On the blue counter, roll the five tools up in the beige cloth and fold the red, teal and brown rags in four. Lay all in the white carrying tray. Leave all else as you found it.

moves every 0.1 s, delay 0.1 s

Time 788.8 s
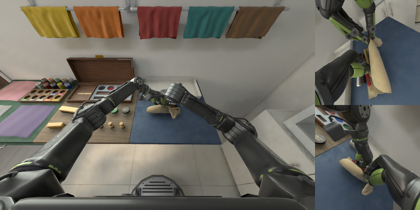C549 R508617351500600505486495599000t515538624i522550626m504549625r488556621l473549609e578595296 L500636366510599493401510490000t512456625i519451625m504451626r487453622l472451610e434584305 E500549

L500499499
hold
hold
hold
L498497500501499500500
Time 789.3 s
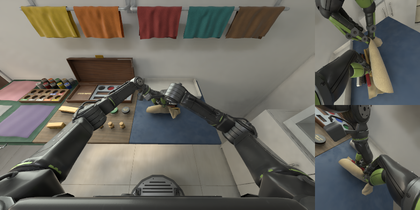C549 R508617351500600505486495599000t515538624i522550626m504549625r488556621l473549609e578595296 L500636366510599493401510490000t512456625i519451625m504451626r487453622l472451610e434584305 E500549

L497493501501497500500
L495489501501495500500
L494484501501494500500
L492481501501492500500
L491480501501491500500
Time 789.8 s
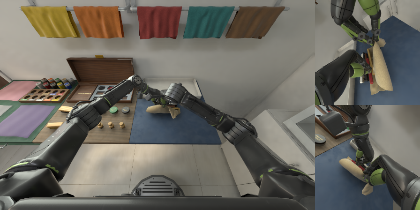C549 R508617351500600505486495599000t515538624i522550626m504549625r488556621l473549609e578595295 L498631367511599495402510482000t512456625i519451625m504451626r487453622l472451610e430583305 E500549

L489481500501491500500
L488481497500490500500t503500499i502498500m500498499r500496500l500497500
L485481495500488499500t502501499l500496500
L482480493500487499500t502501499i502497501
L481481492500487499500t501499498i501498500r500499500e471491491
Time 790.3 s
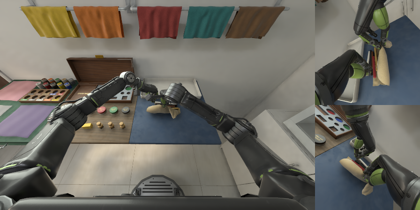C549 R508617351500600505486495599000t515538624i522550626m504549625r488556621l473549609e578595295 L491621367512599498408510463000t513459625i521451625m504449625r487449622l472448609e418581302 E500549

L481481491499487499500t502497499
L483484492499488499500t502496499m500501500
L487487494500491499500t502495499i501498500
L492491495500494499500t502496499
L497495497t501497499i501497501
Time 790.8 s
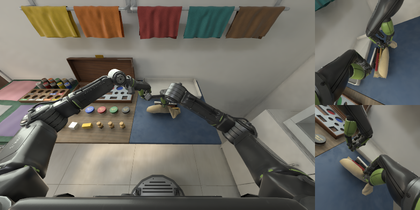C549 R508616351500600505486495599000t515538624i522550626m504549625r488556621l473549609e578595296 L482613363514599501418512444000t512459624i522452625m504449626r487449622l472447610e404576297 E500549

hold
hold
Li500498500
L500499499
hold
Lt502497499m500501499
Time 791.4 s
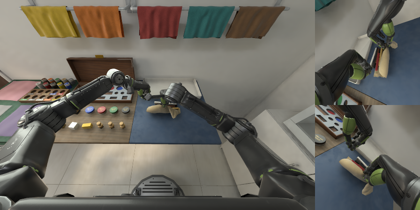C549 R508616351500600505486495599000t515538624i522550626m504549625r488556621l473549609e578595296 L482612363514599500418512443000t512459624i522452625m504449626r487449622l472447610e403576296 E500549

hold
hold
Lt501496499i500498500m500501500
hold
hold
Lt502497499
Li501497500
hold
hold
hold
hold
hold
hold
hold
hold
hold
hold
Lt501497499
hold
hold
Lt501496499
hold
hold
Lt501497499
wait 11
R502498500 L493498497502498499500i501495501
R503497501501501500500 L485497495504497497500t501505500i501489502m500493500r500492501l499493501
R502496501502501500500 L478496494505496496500t501518501i503478503m499483501r500482501l499483501
R501495502502500501500 L475496493506496495500t501526500i501471501m500479500r500480500l500480500
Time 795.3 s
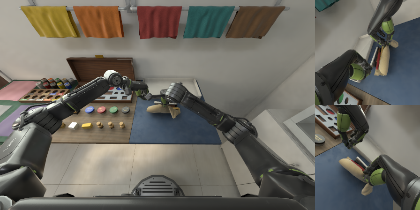C549 R509616352500600505486495599000t515538624i522550626m504549625r488556621l473549609e578595296 L479612362516599504420515442000t513459624i522450626m504448625r487447622l472445610e399577293 E500549

R501493505502500501500 L472496492507496495500i500478500m501481500r501487499l501482499
R502491507503500500500 L470496492507495495500i498486498r500490499l501489499
R501488510503500500500 L469496492507495494500t501503500i499496498r500493500l501494499
R501485513503500501500 L470496492507495494500i499499498
R500483515504500501500 L472496492507495495500r500498500
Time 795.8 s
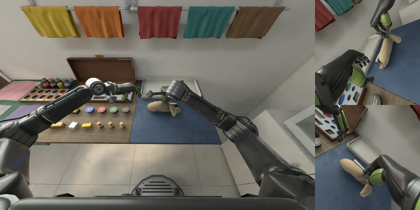C549 R510612356499600509486491599000t515538624i522550626m504549625r488556621l473549609e579593297 L463610359525595518428530438048t514485624i522421627m504424626r487424622l472421610e385578279 E500549

R501483516504500501500 L476496493506496496500
R502485515504500501500 L481497494505497497500t501499500i499501500
R502487513504501500500 L486498496503497497500e491494487
R501489511505500500500 L493499497
R501491511505500501500
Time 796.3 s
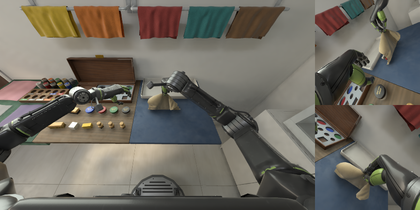C549 R510604364498599516487484598000t515538624i522550626m504549625r488556621l473549609e577589300 L451609357530591529435542436047t515484624i521423625m504423626r487422622l473420609e377576267 E500549

R502492511505500501500
R501493510505500501500
R501493510505500501500 L501498499501500500500
R501493509505500501500
R501493508505500501500
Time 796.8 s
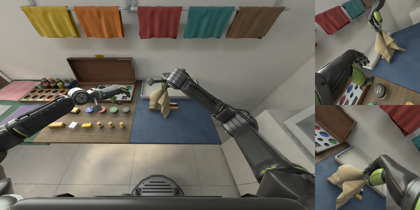C549 R510601371497597525487475596000t515538624i522550626m504549625r488556621l473549609e577588301 L451609357530590530436543436046t515484624i521423625m504423626r487422622l473420609e376575266 E500549

R501494506505500501500 L501499499
R501494504505500501500
R502493502505500501500
R501492501504500501500
R501492500504500500500
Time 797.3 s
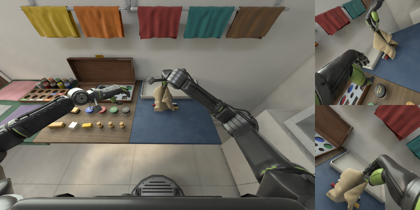C549 R510597375495594534487466593000t515538624i522550626m504549625r488556621l473549609e577588300 L451609357531590530436543436046t515484624i521423625m504423626r487422622l473420609e376575266 E500549

R501491499505500500500
R501490498505500501500e504497500
R502490498505500501500
R502490499505500501500
R501490499504500501500
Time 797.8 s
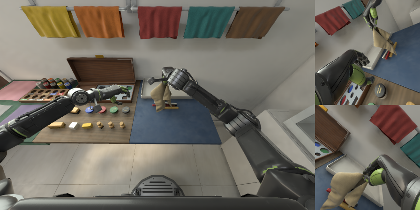C549 R510593376494591542488458590000t515538624i522550626m504549625r488556621l473549609e579587300 L451609357531590530436543437046t515484624i521423625m504423626r487422622l473420609e376575266 E500549

R501489499504500501500
R502489498505500500500
R502489498505500500500
R501489498504500501500
R501489498505500501500
